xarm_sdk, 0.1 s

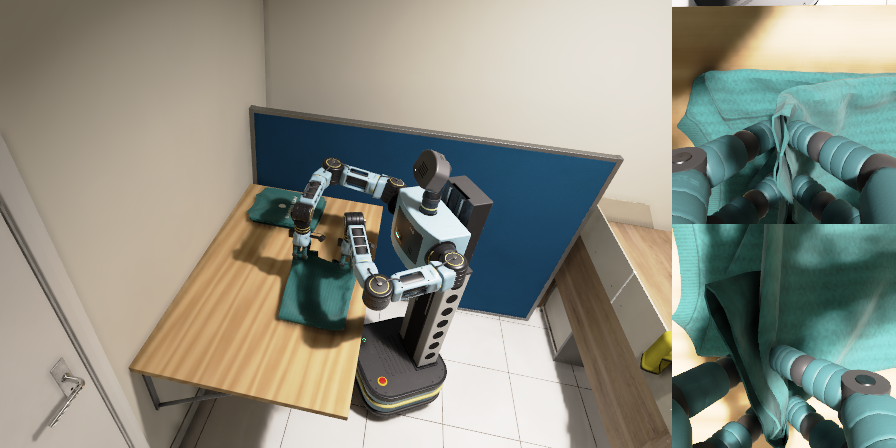R 488 -147 129, 0 0 -100, 50 87 0, 0, tips 18 -18 129, 19 -1 129, -19 6 132, -19 -10 132. L 322 -55 128, 0 1 -100, 50 87 0, 1, tips 19 8 130, 19 -9 131, -19 -5 131, -19 12 130. Base. Camera 818 1005 1259, -29 -73 -62, -95 31 8
right.set_servo_cartesian([487.8, -147.2, 128.5, 179.8, -0.1, 150.0])
right.set_gripper_position(2)
right.move_thumb(18.5, -17.8, 129.5)
right.move_index(18.6, -1.3, 129.4)
right.move_middle(-18.6, 6.1, 132.4)
right.move_ring(-18.6, -10.0, 131.7)
left.set_servo_cartesian([321.5, -55.1, 128.5, 179.8, -0.2, 149.9])
left.set_gripper_position(6)
left.move_thumb(18.6, 7.8, 130.4)
left.move_index(18.6, -9.2, 130.6)
left.move_middle(-18.6, -4.9, 130.8)
left.move_ring(-18.6, 11.7, 130.0)
base.move(0.0, 0.0, 0.0)

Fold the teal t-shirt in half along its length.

right.set_servo_cartesian([489.2, -145.8, 128.2, 179.9, -0.1, 150.0])
right.set_gripper_position(0)
right.move_thumb(18.5, 8.8, 115.2)
right.move_index(18.6, -37.7, 95.6)
right.move_middle(-18.6, -37.3, 93.5)
right.move_ring(-18.6, 33.7, 96.1)
left.set_servo_cartesian([322.9, -53.5, 128.1, 179.8, -0.2, 149.9])
left.set_gripper_position(0)
left.move_thumb(18.7, -20.9, 111.6)
left.move_index(18.6, 31.1, 98.0)
left.move_middle(-18.6, 34.4, 96.2)
left.move_ring(-18.6, -27.0, 100.1)
base.move(-0.9, -1.6, 0.0)
